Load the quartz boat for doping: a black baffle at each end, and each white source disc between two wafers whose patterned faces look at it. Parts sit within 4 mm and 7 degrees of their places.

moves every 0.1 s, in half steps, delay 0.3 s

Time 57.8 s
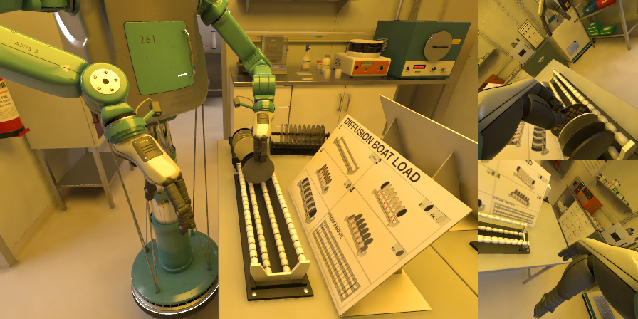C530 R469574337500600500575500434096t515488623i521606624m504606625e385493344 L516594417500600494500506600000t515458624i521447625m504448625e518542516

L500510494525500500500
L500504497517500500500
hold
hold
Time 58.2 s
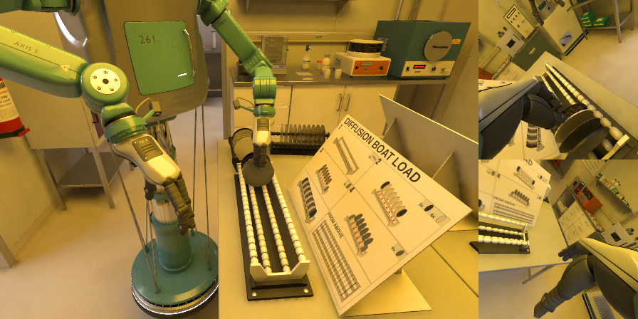C530 R469574336500600500575500434096t515488623i521606624m504606625e385493344 L516597417500599511500489599000t515459624i521447625m504448625e519541507

hold
Lt500493498i500505498m500503499
Lt500498499i500502499m500501499
Lt500501500i500499500m500499500
Lt500501500i500498500m500498500
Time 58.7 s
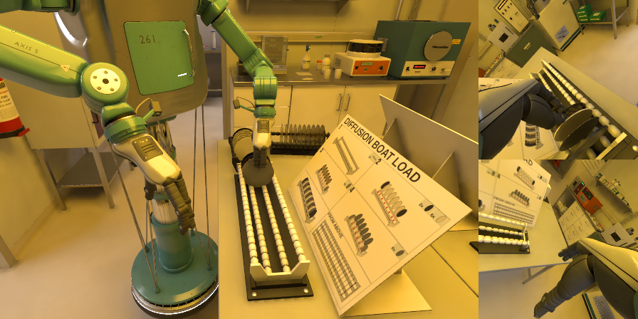C530 R469574337500600500575500434096t515488623i521606624m504606625e385493344 L516597417500599514500486599000t515459624i521447625m504448625e519541506

Lt500501500i500498500m500498500
Lt500502500i500497500m500497500
Lt500503500
hold
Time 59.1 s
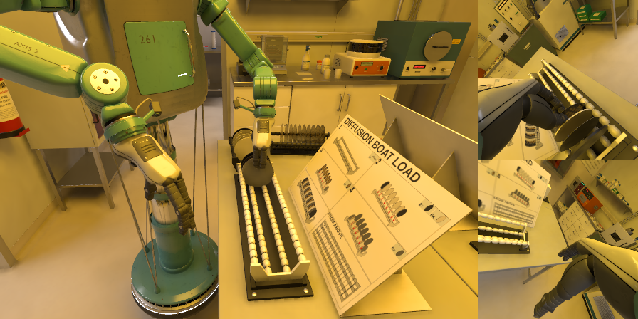C530 R469574337500600500575500434096t515488623i521606624m504606625e385493344 L516597417500599514500486599000t515460624i521445625m504446625e519541506

Lt500503500
L501500499t500504500
L500500497i500501500
L500500497t499504500
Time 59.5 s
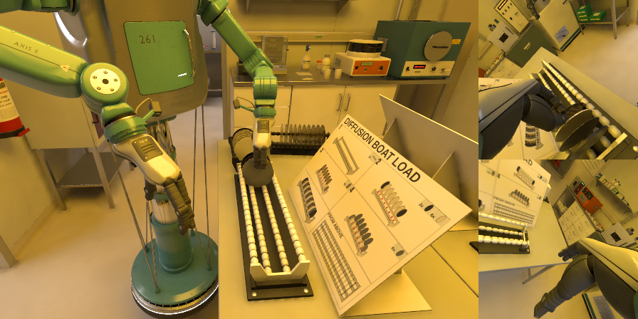C530 R469574336500600500575500434096t515488623i521606624m504606625e385493344 L516597417500599514500486599003t515461624i521443625m504444625e519541506

L500498497t499503501
L500490500
L501478501
L501460504500502500500
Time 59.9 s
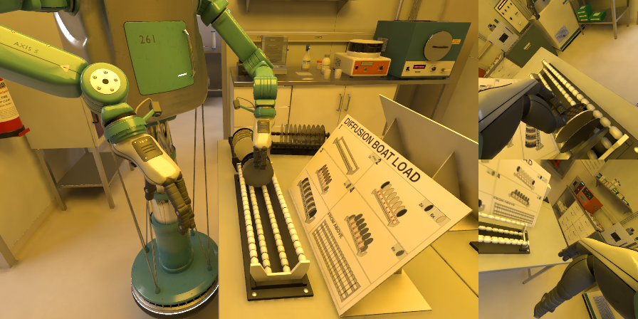C530 R469574337500600500575500434096t515488623i521606624m504606625e385493344 L516597416500599514500486599005t515464624i521444625m504444625e519541505

L503448508500506500500t500499500i500499500m500499500
L510452530500518500500t501498500
L520464551500530500500m500499500
L522482561501536501500m500499500
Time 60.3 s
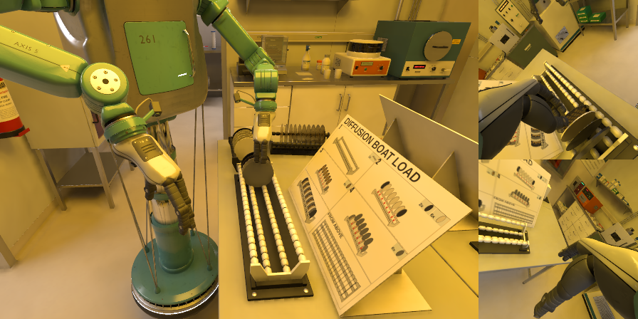C530 R469574337500600500575500434096t515488623i521606624m504606625e385493344 L516589417500599514502486599007t514465624i521444625m504444625e522539506

L520494562501538501500
L520498562500538500500
L523498562500538500500
L523500562501536501500t500501500
